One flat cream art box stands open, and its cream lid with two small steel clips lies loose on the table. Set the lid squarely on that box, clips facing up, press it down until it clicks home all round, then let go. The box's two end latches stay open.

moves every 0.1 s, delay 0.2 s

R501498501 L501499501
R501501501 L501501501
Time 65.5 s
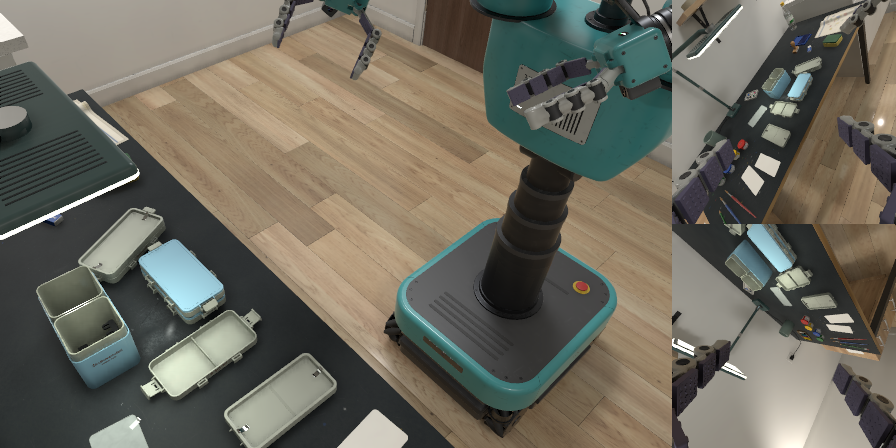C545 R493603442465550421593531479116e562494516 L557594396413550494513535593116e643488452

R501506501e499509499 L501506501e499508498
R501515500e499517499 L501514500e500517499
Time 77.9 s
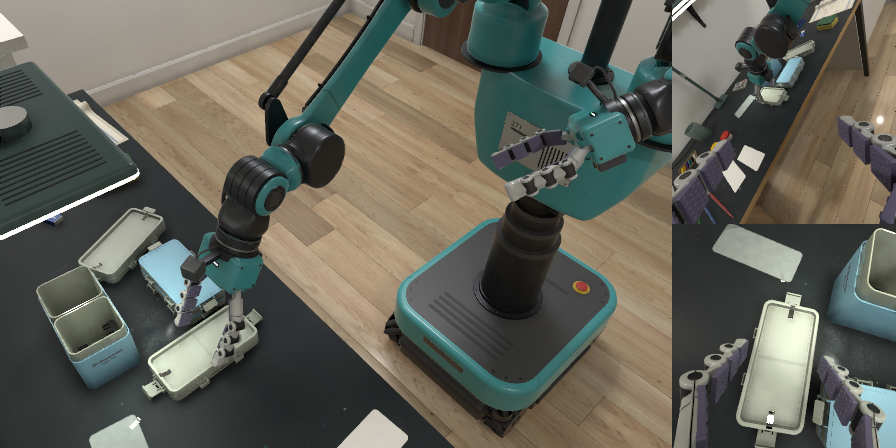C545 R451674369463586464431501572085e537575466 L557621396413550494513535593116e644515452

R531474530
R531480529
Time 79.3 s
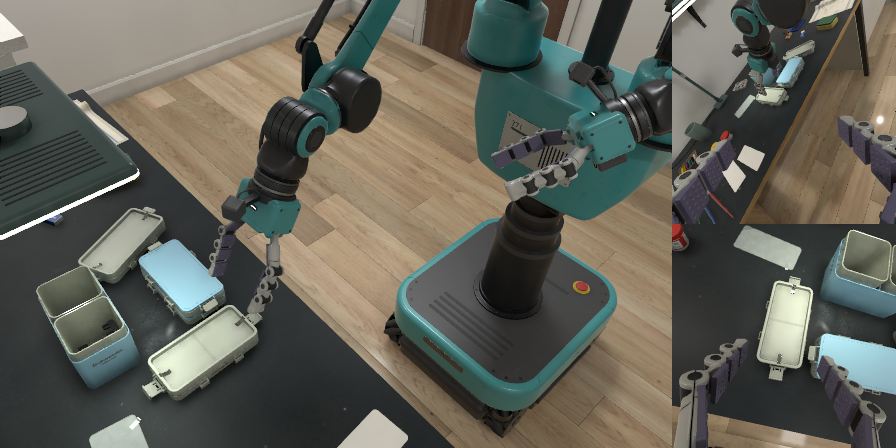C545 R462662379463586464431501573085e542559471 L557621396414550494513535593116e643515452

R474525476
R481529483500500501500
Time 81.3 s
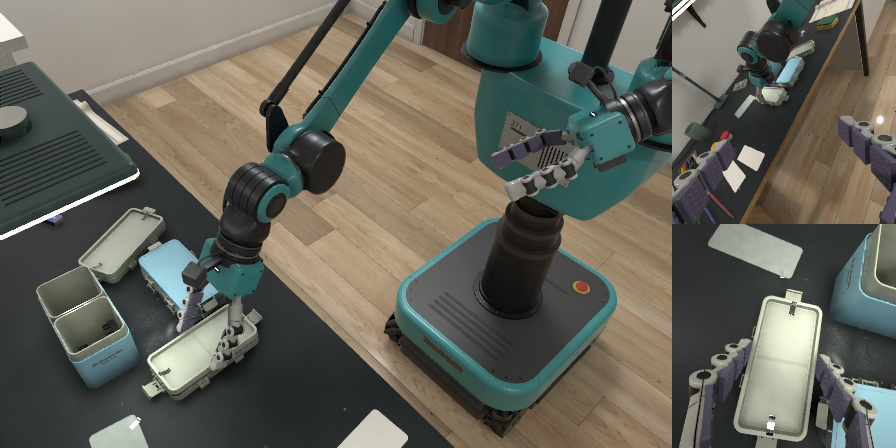C545 R450678368463586465432500573077e536581464 L557621396413550494513535593116e644515452

hold
hold
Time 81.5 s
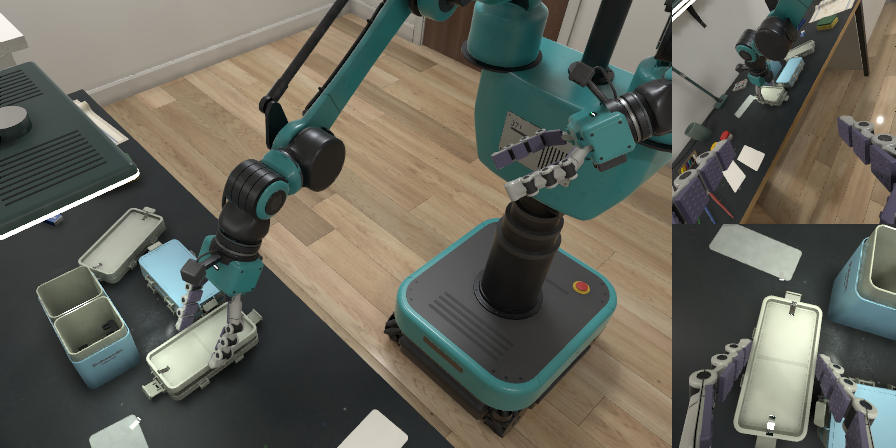C545 R450677368463586465432500573077e536580464 L557621396413550494513535593116e644515452

hold
R499502501500500502500
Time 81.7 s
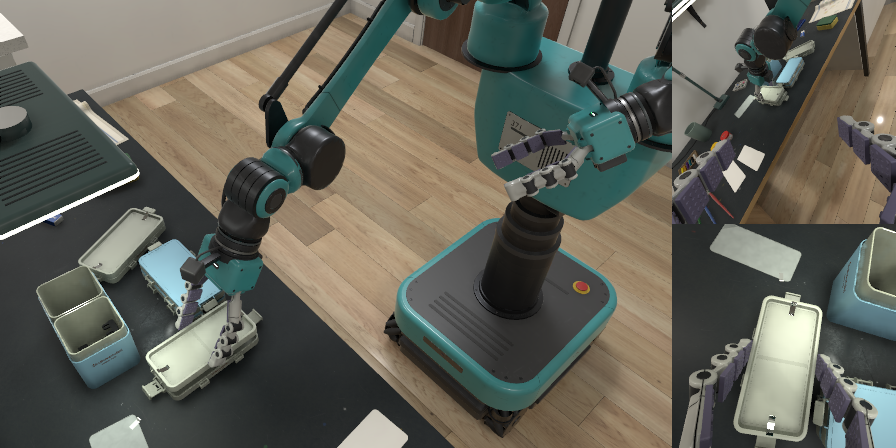C545 R450676368463586465432500573077e536580464 L557621396413550494513535593116e644515452

R498505500500500503500
R498506500
R500504500
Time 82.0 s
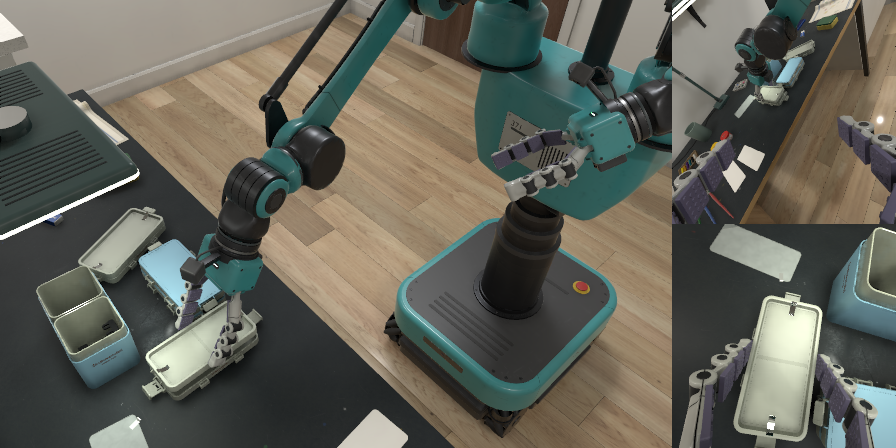C545 R450677368462586465432499573077e536581464 L557621396413550494513535593116e644515452

R501502500499500500500
R502500500
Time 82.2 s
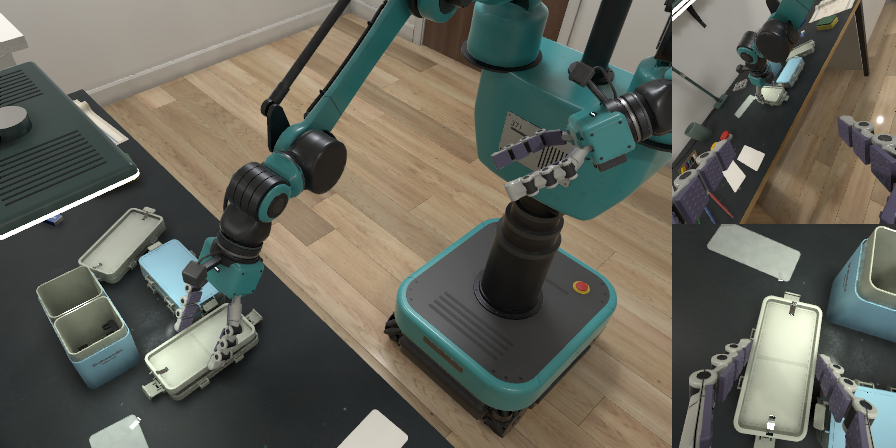C545 R450678368460585465432498573077e536582464 L557621396414550494513535593116e644515452

R502499499498500499500
R502499500498500499500
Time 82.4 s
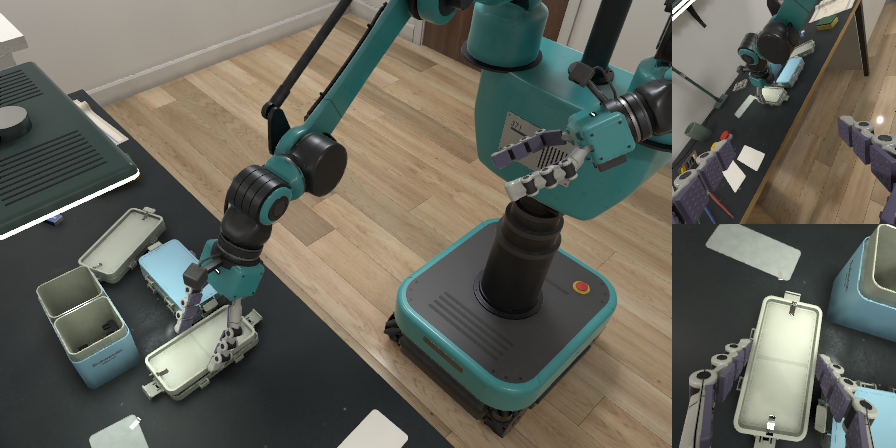C545 R450679368460585465432499573077e536582464 L557621396414550494513535593116e644515452

R502499501
R503499503
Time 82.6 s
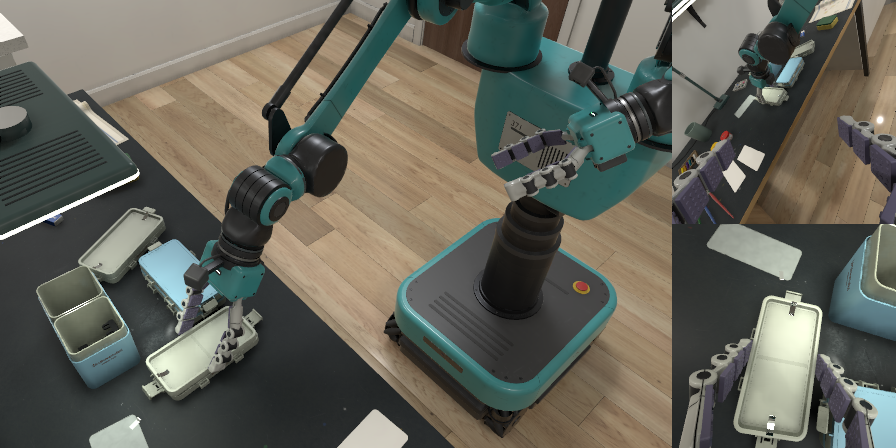C545 R450679367461585464432500573077e536582464 L557621396413550494513535593116e644515452

R503500503501500499500
R502501503501500498500
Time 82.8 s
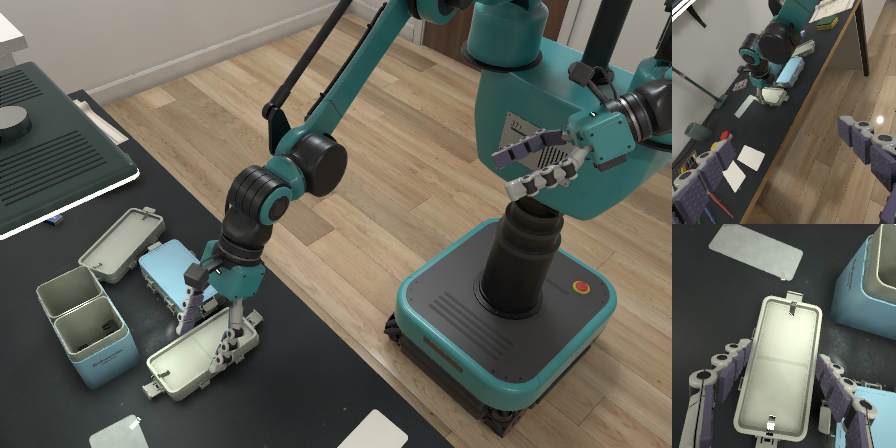C545 R450679368461585463432500573077e536581464 L557621396413550494513535593116e644515452

hold
R500501501
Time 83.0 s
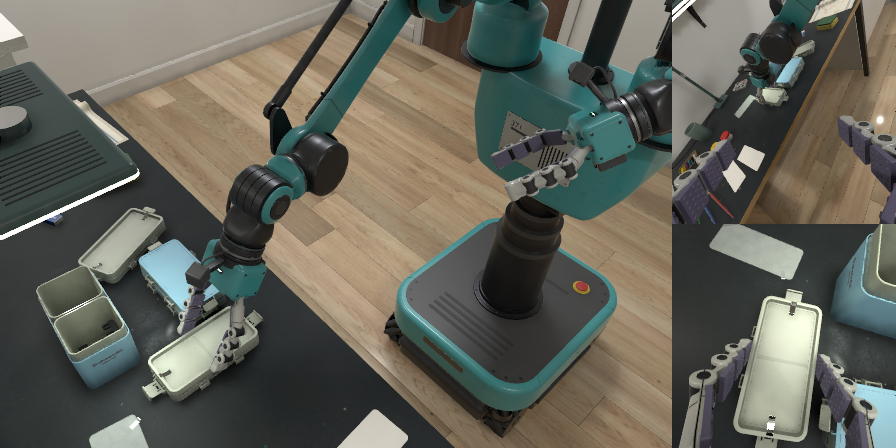C545 R451679368462585464432500573077e536581464 L557621396413550494513535593116e643515452

hold
R500501501
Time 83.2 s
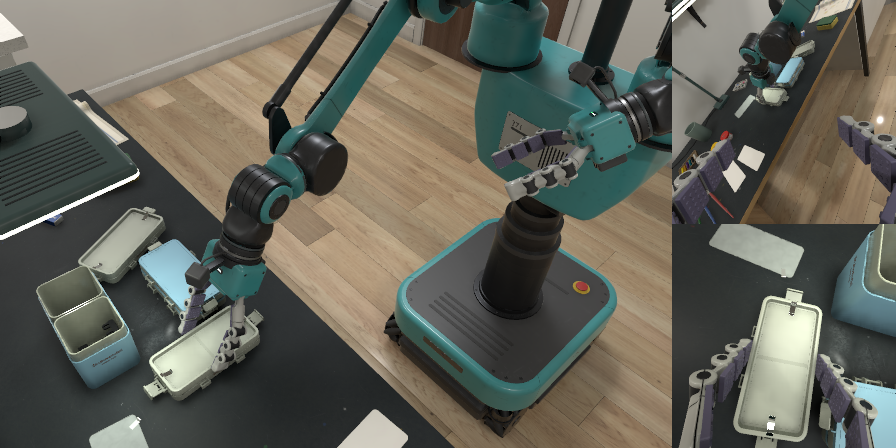C545 R451679368462585464432501573077e536582464 L557621396413550494513535593116e643515452

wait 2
R500502501
R500503501
R500505501
R499505501501500499500
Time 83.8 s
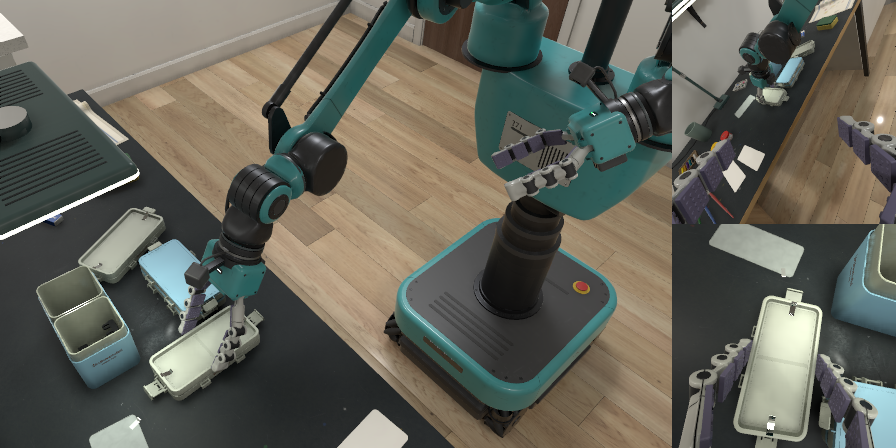C545 R451679368462585464432501573077e536582464 L557621396413550494513535593116e643515452

R499506501
R499506500
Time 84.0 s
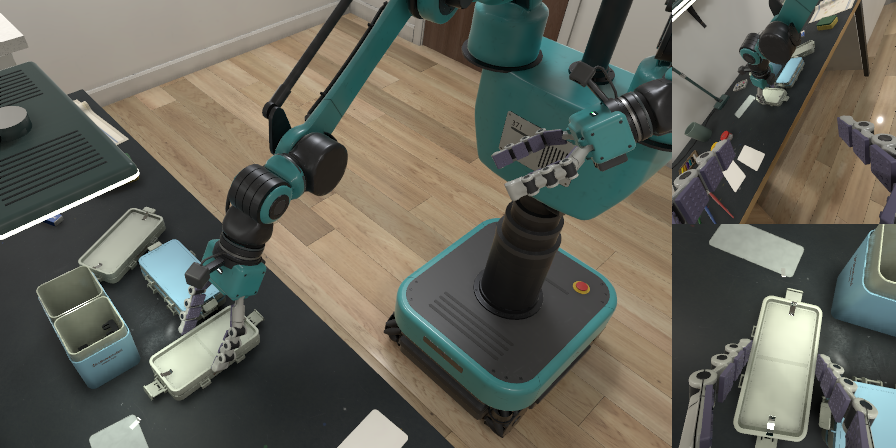C545 R451680368462585464432500573077e536582464 L557621396413550494513535593116e643515452

hold
hold
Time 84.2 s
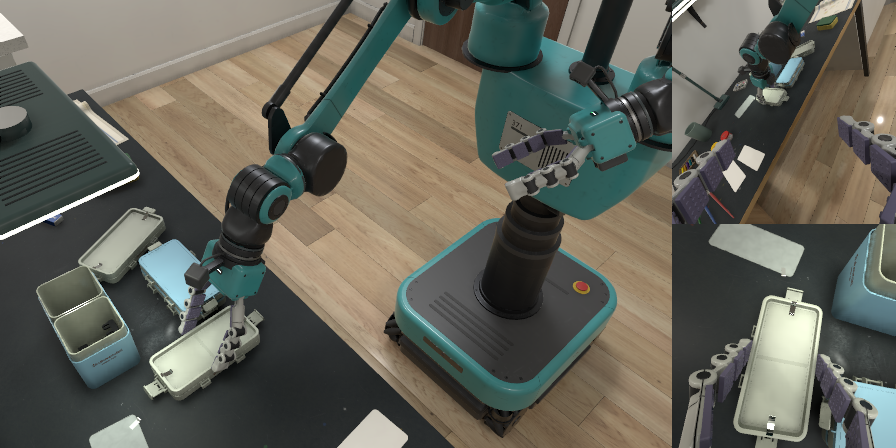C545 R451680368463586464432501573077e536583464 L557621396413550494513535593116e643515452

R500504501
R500501501
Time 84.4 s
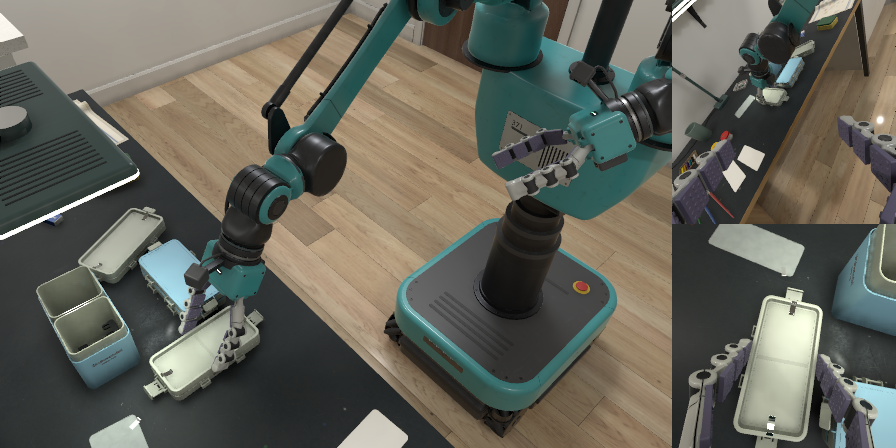C545 R451680368463586465432501573077e536583464 L557621396413550494513535593116e643515452

R500499501
R500498501500500500510
